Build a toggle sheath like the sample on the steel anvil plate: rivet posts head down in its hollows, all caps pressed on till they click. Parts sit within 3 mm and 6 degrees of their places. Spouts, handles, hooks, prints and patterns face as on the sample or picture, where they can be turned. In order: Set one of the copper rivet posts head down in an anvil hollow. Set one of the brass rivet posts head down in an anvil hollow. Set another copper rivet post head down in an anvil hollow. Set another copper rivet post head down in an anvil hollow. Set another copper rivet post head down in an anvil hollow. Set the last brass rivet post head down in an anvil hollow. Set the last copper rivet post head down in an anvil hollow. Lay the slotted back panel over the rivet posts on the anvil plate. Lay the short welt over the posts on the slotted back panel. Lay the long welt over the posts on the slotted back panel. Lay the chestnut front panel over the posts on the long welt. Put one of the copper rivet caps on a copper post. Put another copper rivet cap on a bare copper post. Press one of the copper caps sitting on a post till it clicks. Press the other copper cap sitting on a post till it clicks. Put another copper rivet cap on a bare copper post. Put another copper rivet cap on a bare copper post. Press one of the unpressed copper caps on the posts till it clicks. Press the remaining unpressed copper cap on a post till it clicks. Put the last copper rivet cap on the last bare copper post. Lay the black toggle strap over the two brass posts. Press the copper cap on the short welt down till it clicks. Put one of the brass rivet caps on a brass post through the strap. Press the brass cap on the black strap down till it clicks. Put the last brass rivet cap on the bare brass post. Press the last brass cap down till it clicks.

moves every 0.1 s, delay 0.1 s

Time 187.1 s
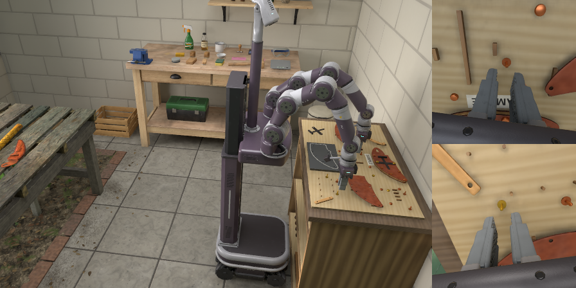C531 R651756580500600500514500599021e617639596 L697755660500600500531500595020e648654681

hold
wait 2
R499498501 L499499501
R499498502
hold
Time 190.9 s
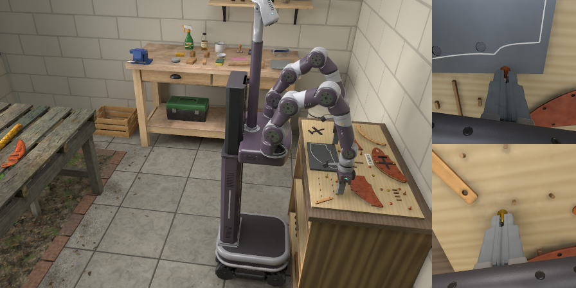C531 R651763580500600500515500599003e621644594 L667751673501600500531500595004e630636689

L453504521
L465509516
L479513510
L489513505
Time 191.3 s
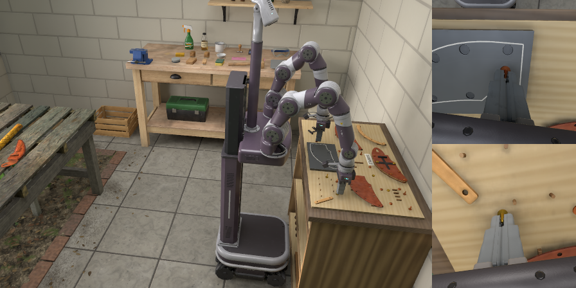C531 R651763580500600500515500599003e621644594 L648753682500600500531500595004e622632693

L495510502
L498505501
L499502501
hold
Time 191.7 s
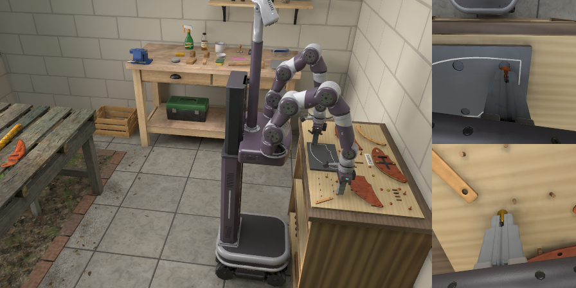C531 R651763580500600500515500599003e621644594 L645757683500600500531500595004e625634692

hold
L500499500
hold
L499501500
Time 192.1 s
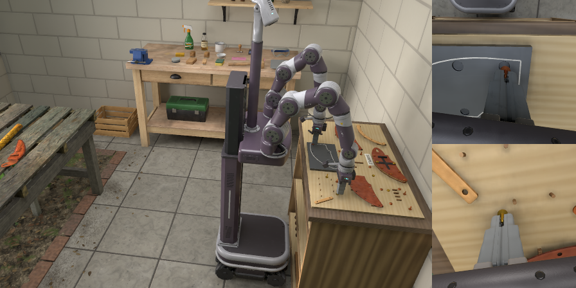C531 R651763580500600500515500599003e621644594 L645757683500600500531500595004e625634691

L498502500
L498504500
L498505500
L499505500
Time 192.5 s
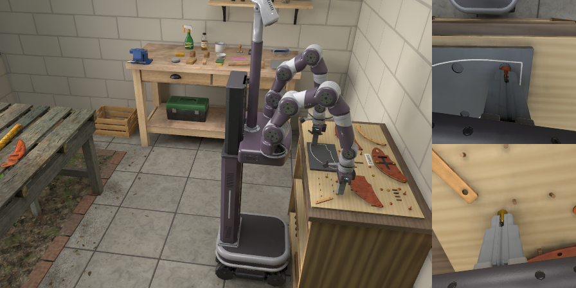C531 R651763580500600500515500599003e621644594 L645759682500600500531500595004e626635691

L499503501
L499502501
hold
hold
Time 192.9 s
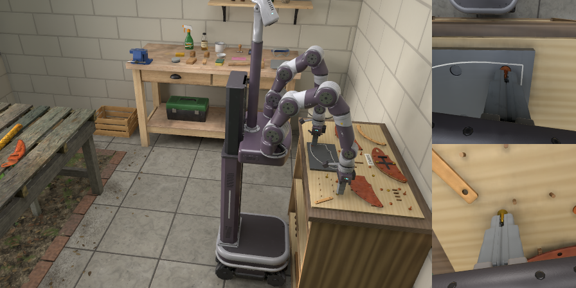C531 R651763580500600500515500599003e621644594 L645760682500600500531500595004e627636690

R499495501 L499500501500500500516
R499490501
R499483502
R499477505 L499499500
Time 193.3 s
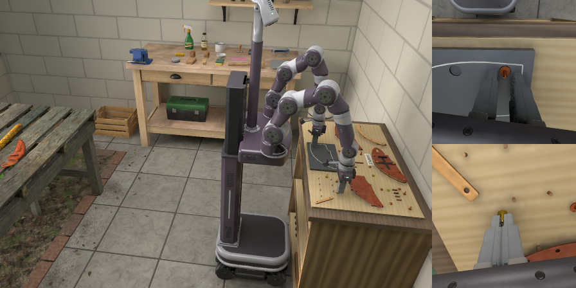C531 R651761580500600500515500599003e620643594 L645761683500600500531500595020e627636690

R501477516 L499496500
R503481529 L499492501
R506489543 L501487504
R508495554 L504483509
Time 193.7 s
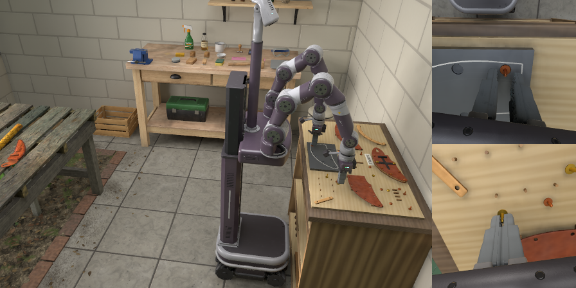C531 R652752588500600499515501599003e615637600 L645758683500600500531500595020e626635691

R508498561 L509482519
R508499563502500500500 L514484529
R508499563 L519489539
R508499563 L522493545
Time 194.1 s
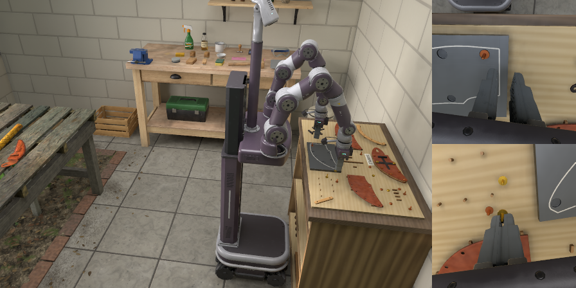C531 R656752613500600499515501599003e616636613 L649751692500600499531501595020e622631698

R508499563 L522495545
R508500563 L519496540
R508500562 L514497529
R507500561 L508497518
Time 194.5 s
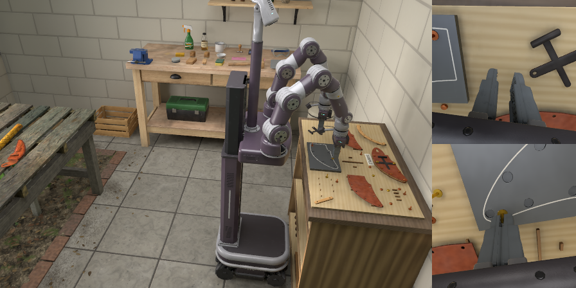C531 R659751639499600499515501599003e618638626 L658750709499600499531501595020e625631708

R506502554 L503498508
R505505546
R504510531
R502514517
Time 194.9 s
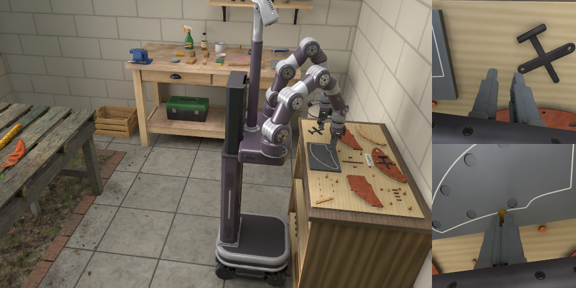C531 R662753661499600499515501599003e621643638 L660749713500600500531500595020e626631710

R500513507
R499508502
R499503500
R499501499
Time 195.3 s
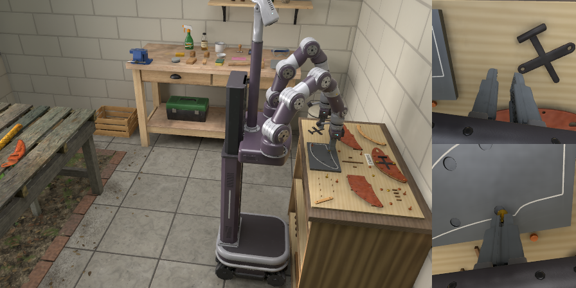C531 R663757664500600500515500599003e623647642 L660749713500600500531500595020e626631710

hold
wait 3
R499499499 L499499499
R499499498 L499499498
hold
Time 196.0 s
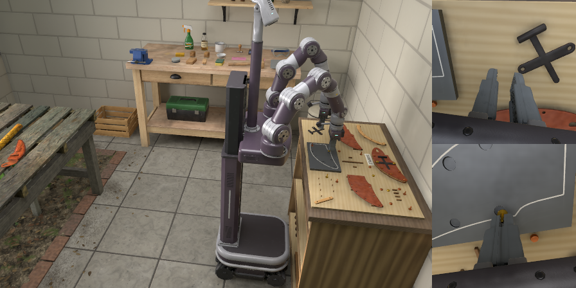C531 R663758664500600500515500599003e624647642 L660749713500600500531500595020e626631710

hold
hold
R498500499
R498502498
R499504498
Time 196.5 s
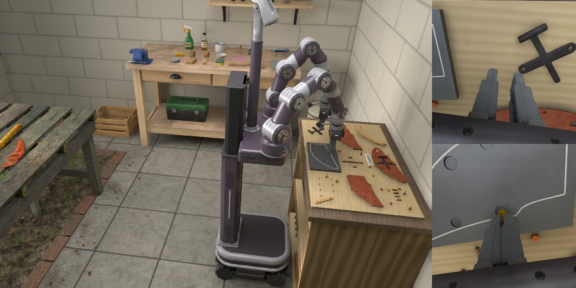C531 R662758663500600500515500599003e624647641 L660749712500600500531500595020e626631710

R499505498
R499506498
R499505498
R499503499
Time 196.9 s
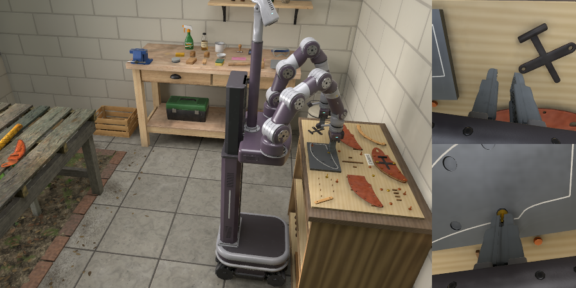C531 R662760662500600500515500599003e624648642 L660749712500600500531500595020e626631710

R499502499
hold
hold
hold
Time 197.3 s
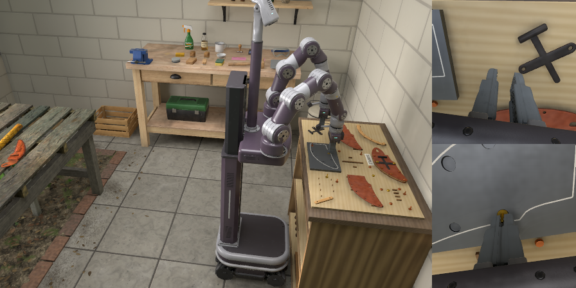C531 R662761662500600500515500599003e625649642 L660749712500600500531500595020e626631710

R499501500500500500517
hold
hold
hold
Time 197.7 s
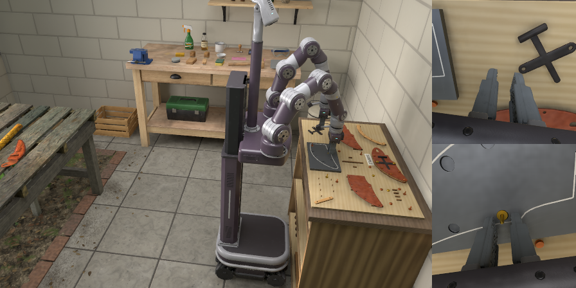C531 R663762662499600500515500599020e625649642 L660749712500600500531500595020e626631710

R498497499
R499494499
R499489497
R498484493500499500500
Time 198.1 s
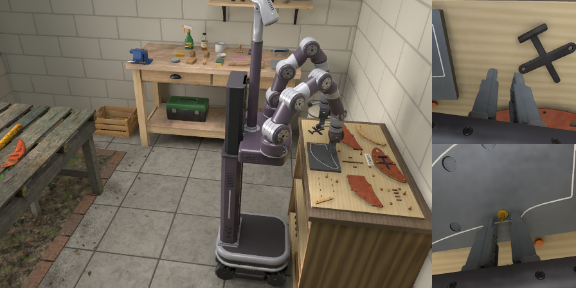C531 R662760662500600500515500599020e625648642 L660749712500600500531500595020e626631710

R498483484
R497486472500498500500
R496491459500496500500
R494497449500495500500
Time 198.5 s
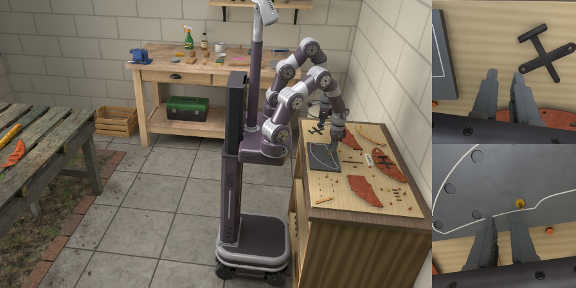C531 R662754654500600500512500599020e622643637 L660749712500600500531500595020e626631710

R494501443500495500500
R494502441499496499500
R494502441499496500500
R493503442499495500500
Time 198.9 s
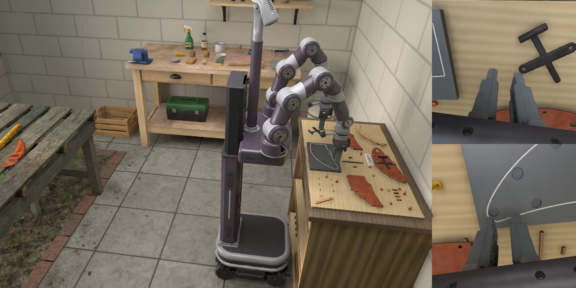C531 R659755630500600501506499600020e620640624 L660749712500600500531500595020e626631710

R494502444499495500500
R494502449498496500500
R495502460498497500500
R497501473499498500500
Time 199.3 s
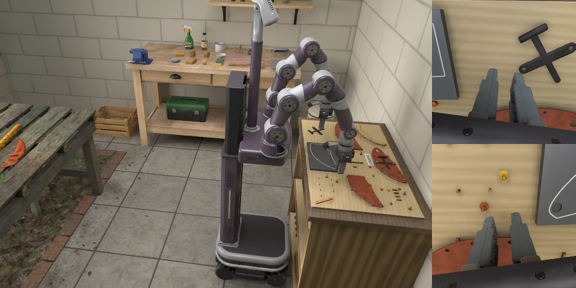C531 R657756608500600501499499600020e620639612 L660749712500600500531500595020e626631710

R498500485499499500500
hold
hold
hold
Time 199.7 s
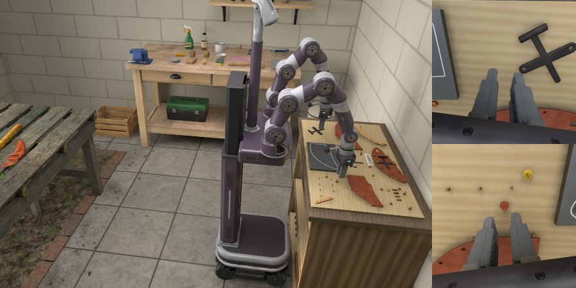C531 R657756603500600501498499600020e620640608 L660749712500600500531500595020e626631710

hold
hold
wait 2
R500504501
R500510501
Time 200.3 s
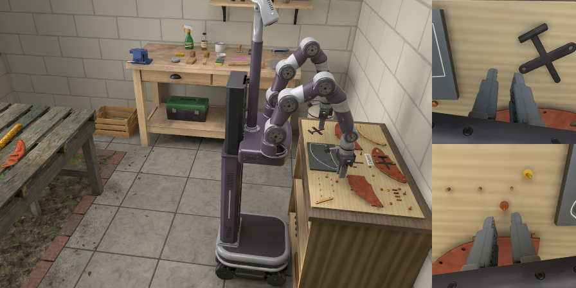C531 R657756603500600500498500600020e620640608 L660749712500600500531500595020e626631710

R500515501500499500500
R499516501
R499512501
R499506500
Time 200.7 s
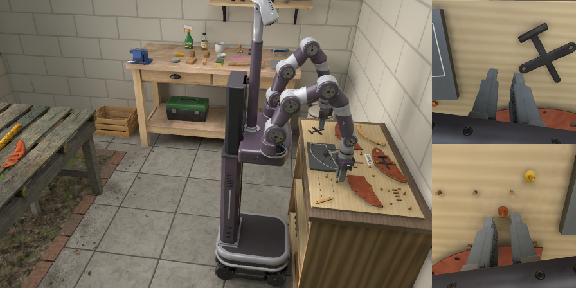C531 R657763603499600500497500600020e624643608 L660749712500600500531500595020e626631710

hold
hold
hold
R499499500500500500480 L504500495500502500500
L510501488500505500500
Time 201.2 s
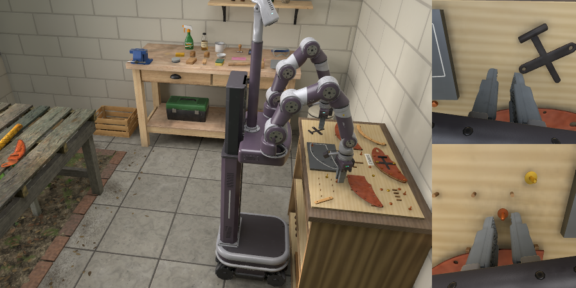C531 R657763603500600500497500600020e625644608 L660749712500600500531500595020e626631710

L520502477500509500500
L530503467500513499500
L536504460500516499500
R499499500 L540504456499518500500
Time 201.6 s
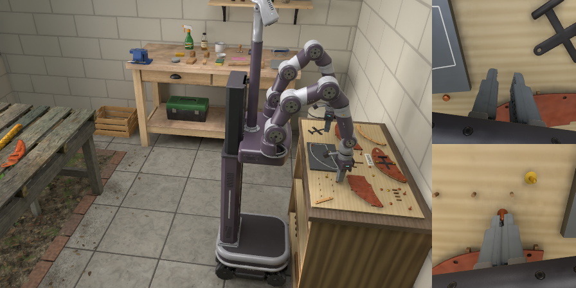C531 R657763603500600500497500600003e625644608 L668750703500600501542500591020e631634705

R499496500 L541504455499519500500
R499492501 L541505455499518499500
R499484501 L541505455499518499500
R499478503 L541504455499518499500
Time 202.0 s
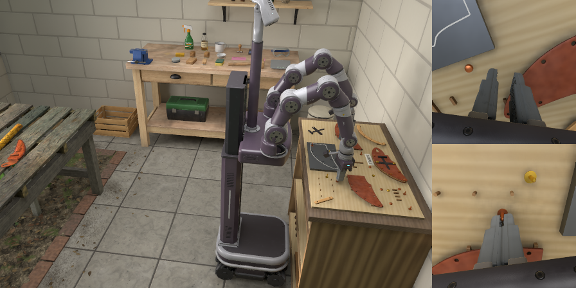C531 R657762603500600500497500600003e624643608 L686752685499600501565500576020e642643695

R500478512 L538504458499517499500
R503481523 L534504463499515499500
R505487536500500500500 L525503474499511499500
R507494546 L516501484499507499500
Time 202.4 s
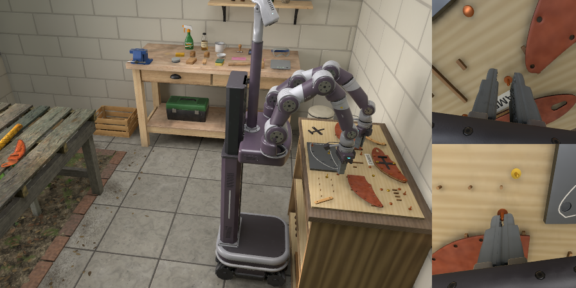C531 R658754608500600500497500600003e618638612 L702754667499600501581500558020e651655685

R506501547 L507500493499504499500
R505506540
R503511526 L500499500
R501514514
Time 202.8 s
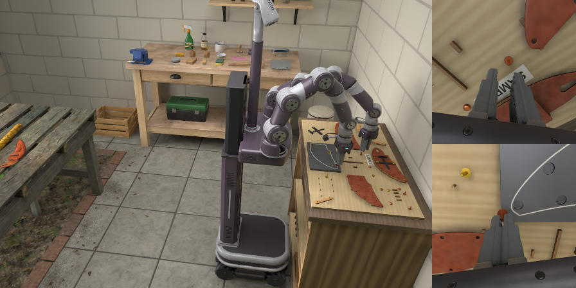C531 R661753626500600499497501600003e620639621 L707755663500600500585500553020e653659683

R501511506
R500507502
hold
hold
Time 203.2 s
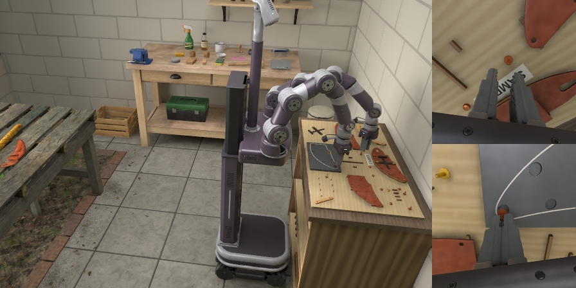C531 R661758630500600500497500600003e623642623 L707755663500600500585500553020e653659683

hold
R499500500
hold
L499499501
hold
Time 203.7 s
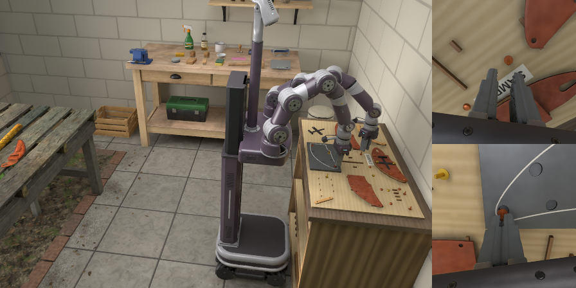C531 R661758630500600500497500600003e623643623 L707755663500600500585500553020e653659683

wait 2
R499500500 L500501501
R499501501 L500504502
R499503501 L500509503
R499504501 L500513503
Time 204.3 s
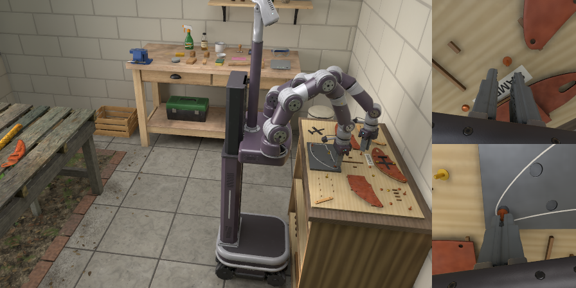C531 R661759630500600500497500600003e623643623 L707756664500600500585500553020e653660683

R499505500 L500513502
R499504500 L499511501
R499502500 L499507501
R499501501
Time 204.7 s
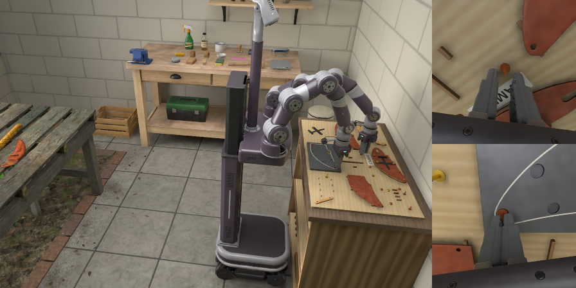C531 R661761630500600500497500600003e625644623 L708761664500600500585500553020e655663683

L499500500
hold
hold
hold
R499500500500500500517 L499499501501500500480
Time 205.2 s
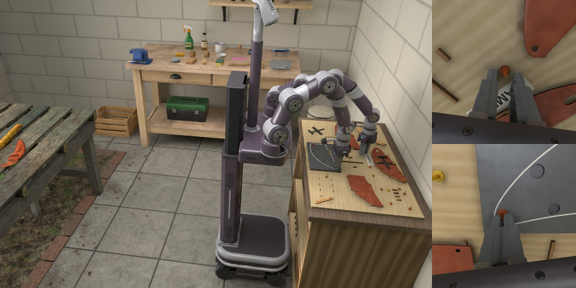C531 R661761630500600500497500600003e625644624 L708762664500600500585500553020e655664683

hold
L499499500
hold
hold
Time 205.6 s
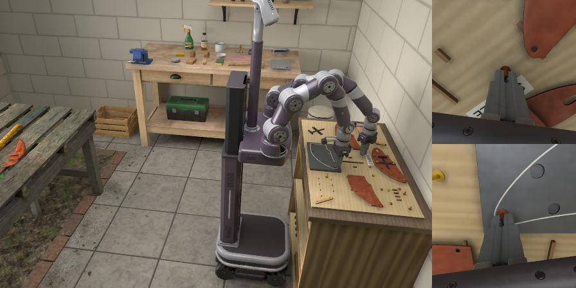C531 R661761630500600500497500600003e625644624 L708763665500600501585500553004e655664683

hold
R499497500 L499497500
R499494500 L499493500
R501488498500499499500 L498487500
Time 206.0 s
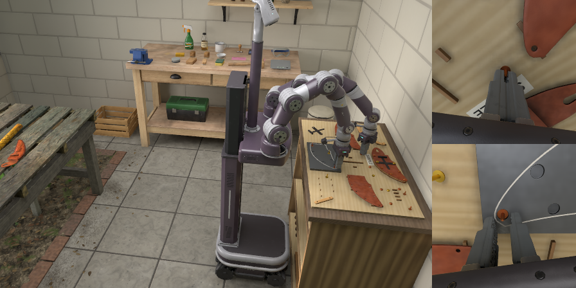C531 R661761630500600500497500600020e625644624 L708762664500600501585500553004e655664683

R504483494500498499500 L498481500
R511483485499494499500 L492477499500499500500
R520488473498489498500 L482479497500498500500
R529493463497485496500 L469484495500497500500
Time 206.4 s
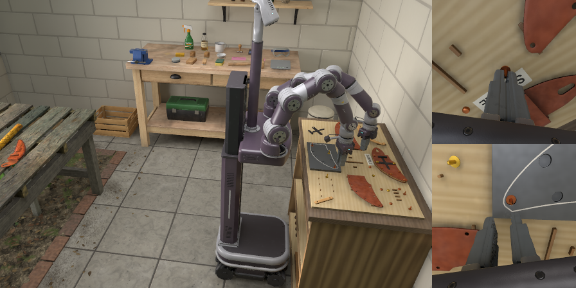C531 R664755627501600500493500600020e622641621 L706755664500600501585500553004e652659683

R535498455496482496500 L456491493500497500500
R537500452496480496500 L447496492500496501500
R538501451495480496500 L443498491500496501500
R539501451495480495500 L440499491500496501500
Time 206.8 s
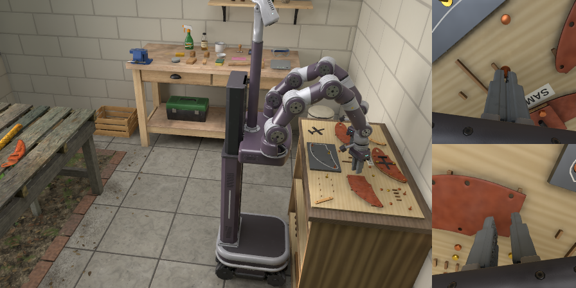C531 R680754607507600497465506593020e628644613 L687751661501600500582499558004e642647682

R538501451494480495500 L440500491500496501500
R538500451494480495500 L440500491500495501500
R538501451493481496500 L441500491500495501500
R539501452493481496500 L445502491500496502500
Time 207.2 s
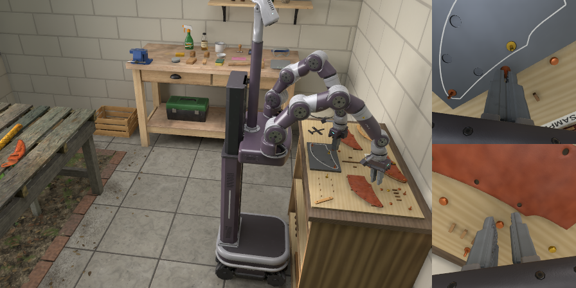C531 R697755586514599493440514578020e635652603 L662751656502600501578498563004e629639680

R539501452493481496500 L453505493499496502500
R537501454493481497500 L466509495499497501500
R534500458493483497500 L479512498
R527500466494486497500 L489512500
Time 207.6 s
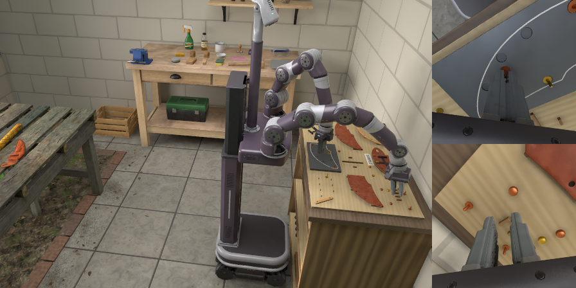C531 R713756566520597490421522557020e642665593 L645754653501600500575499567004e620636678

R518500477495491497500 L496510500
R510499488497495498500 L499505501
L499501501
hold
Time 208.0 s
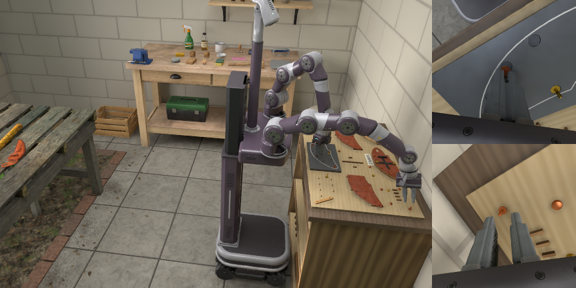C531 R719756557524596487416527547020e646674588 L644757653500600500575500567004e621638675

Re500502500 L499500501e504498496
hold
hold
hold
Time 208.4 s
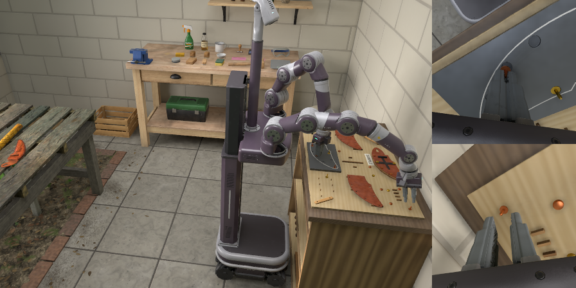C531 R720756557524596487416527546020e646674588 L644758653500600500575500567004e622638674

hold
hold
R499498502 L499499502
hold
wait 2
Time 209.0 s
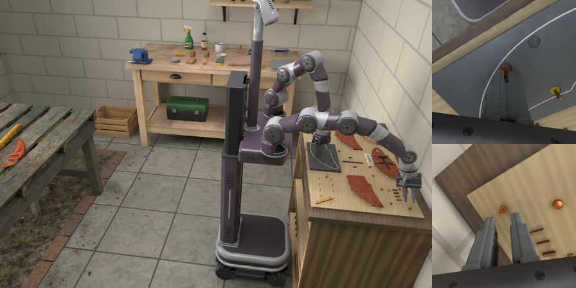C531 R720756557524596487416527546020e646674588 L644758653500600500575500567004e622638674

R501500502 L499500501
R503503503 L499501501
R506508503 L500503502
R507512502499499500500 L500504502
R505514501 L500505502
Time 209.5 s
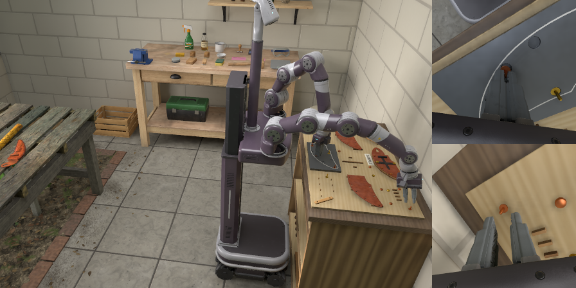C531 R721758558524596487416527546020e647677588 L644758653500600500575500567004e622638674

R504511500 L499504501
R502507500 L499503501
R500503501
R499500501
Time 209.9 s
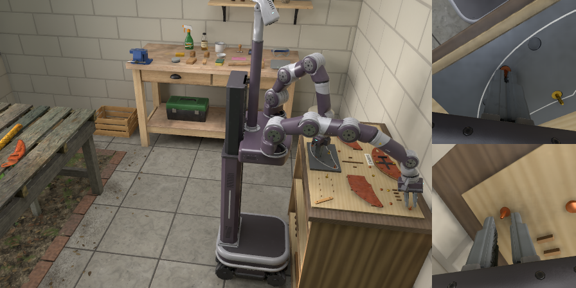C531 R724763558524596487415527545020e649683588 L644760654500600500575500567004e623639673

hold
hold
R499499501500500500480 L499501501500500500517
hold
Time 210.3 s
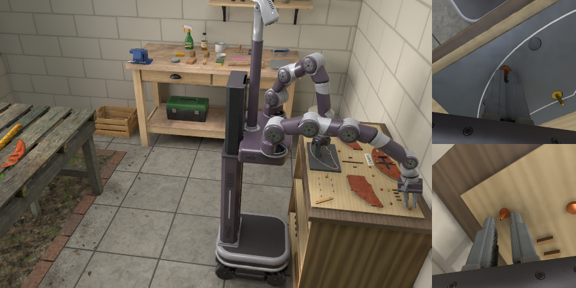C531 R724763558524596487415528545020e649683588 L644760654500600500575500567008e623639673

hold
L499499501
R499497501 L499497501
R499493501 L499494501
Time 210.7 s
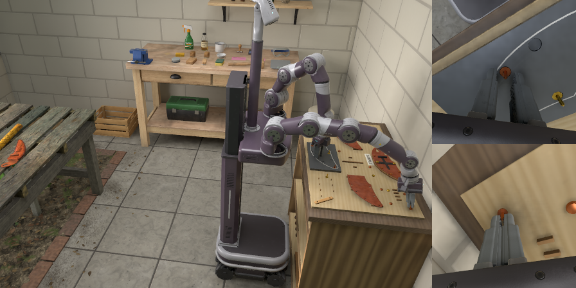C531 R724763558524596487415527545004e649683588 L644761654500600500575500567021e623640673

R499486501 L500489503
R497478503500501500500 L501483507
R492476509501502500500 L503481517
R485478518502504501500 L507483529
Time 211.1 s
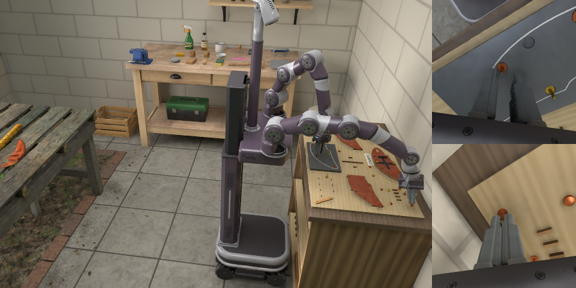C531 R723757558524596487416528546004e648680588 L644755655500600500575500567021e621637676

R476484528502506502500 L511488541
R467491539503508503500 L514493551
R461497546505510503500 L515496556
R458499548505511503500 L515497558
